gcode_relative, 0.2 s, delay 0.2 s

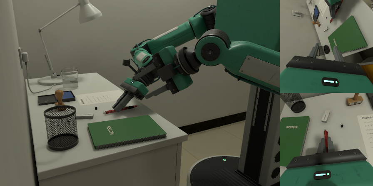R 668 -68 18, 75 6 -66, 8 -100 -1, 10. L 664 140 155, 47 -69 -55, -31 45 -84, 50. Camera 954 692 329, -43 -85 -30, -90 45 0

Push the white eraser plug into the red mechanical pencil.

T1 G91 G1 X0.0 Y0.0 Z-1.3 A0.0 B0.0 C0.0 S7.0
